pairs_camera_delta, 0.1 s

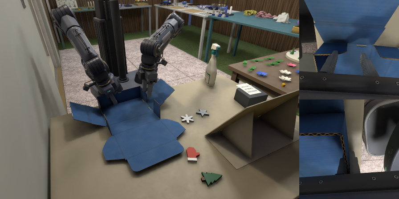R -185 11 965, 27 73 63, -44 -49 75, 3. L -14 -41 927, -7 85 53, 42 50 -76, 50. Base. Camera 1186, -2 -83 -55

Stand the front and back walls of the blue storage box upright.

R: position x=+1 y=+5 z=+4 rotation rx=-0.7 ry=+0.8 rz=+0.0 grip=-3 | L: position x=+3 y=-11 z=-15 rotation rx=-0.5 ry=+0.4 rz=-1.5 | base forward=+0 left=+0 turn_left=+0.0
